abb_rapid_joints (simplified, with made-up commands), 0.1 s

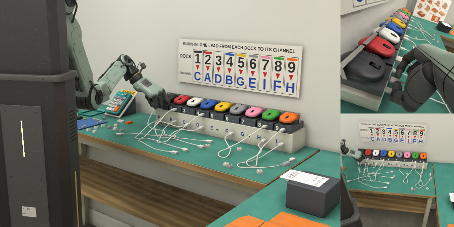R joints 7 21 89 -46 -104 107, 610 -226 84, 30 -22 -93, -52 -86 4, 1, tips 22 41 128, 27 68 131, 9 54 76, -14 51 67. Torso joints 635. Base. Camera -1298 -672 552, 95 20 -24, 21 -98 0
MoveAbsJ [6.8,21.0,89.1,-45.6,-103.9,107.0], v10, fine, tool0;
g_MoveTo 0.9;
Set_thumb [22.2,41.4,128.2];
Set_index [27.4,68.4,130.7];
Set_middle [8.5,54.5,75.7];
Set_ring [-14.1,51.5,67.2];
Set_torso [635.3];
Set_base [0.0,0.0,0.0];

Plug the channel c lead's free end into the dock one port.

MoveAbsJ [6.8,21.3,88.7,-45.6,-103.8,107.1], v20, fine, tool0;
g_MoveTo 0.0;
Set_thumb [25.2,59.4,118.2];
Set_index [28.4,49.4,117.7];
Set_middle [8.5,54.5,75.8];
Set_ring [-14.1,51.4,67.3];
Set_base [0.1,0.0,0.0];
